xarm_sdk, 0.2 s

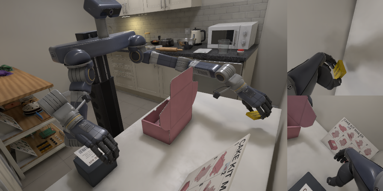R 440 -381 142, 17 5 -98, 95 26 17, 65, tips 15 7 124, 21 86 126, 4 87 126, -13 87 122, -27 89 109. L 782 213 84, 30 41 -86, -87 49 -7, 40, tips 14 -18 124, 22 -74 126, 4 -72 125, -12 -67 122, -28 -69 109. Base. Camera 828 -572 546, -62 65 -45, 76 65 -11
right.set_servo_cartesian([440.4, -381.1, 142.3, 170.0, -0.1, 105.1])
right.set_gripper_position(571)
right.move_thumb(15.1, 6.9, 124.5)
right.move_index(20.8, 86.3, 125.6)
right.move_middle(4.2, 86.5, 125.5)
right.move_ring(-12.6, 86.8, 121.6)
right.move_little(-27.2, 88.5, 109.2)
left.set_servo_cartesian([782.5, 212.6, 83.8, -175.5, 30.0, -117.5])
left.set_gripper_position(350)
left.move_thumb(13.9, -18.4, 124.3)
left.move_index(21.6, -73.6, 125.6)
left.move_middle(4.4, -72.4, 125.4)
left.move_ring(-12.4, -66.8, 121.6)
left.move_little(-27.6, -68.9, 109.3)
base.move(0.0, 0.0, 0.0)

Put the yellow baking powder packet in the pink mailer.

right.set_servo_cartesian([440.6, -381.1, 142.2, 170.0, -0.1, 105.1])
right.set_gripper_position(572)
right.move_index(20.8, 86.6, 125.5)
right.move_middle(4.2, 86.7, 125.5)
right.move_ring(-12.5, 86.4, 121.6)
right.move_little(-27.1, 88.5, 109.2)
left.set_servo_cartesian([779.1, 222.6, 116.1, -175.6, 30.0, -116.8])
left.set_gripper_position(219)
left.move_thumb(14.9, -29.5, 122.3)
left.move_index(20.6, -64.1, 123.6)
left.move_middle(4.6, -68.7, 124.6)
left.move_ring(-12.4, -66.7, 121.6)
left.move_little(-27.5, -68.7, 109.2)
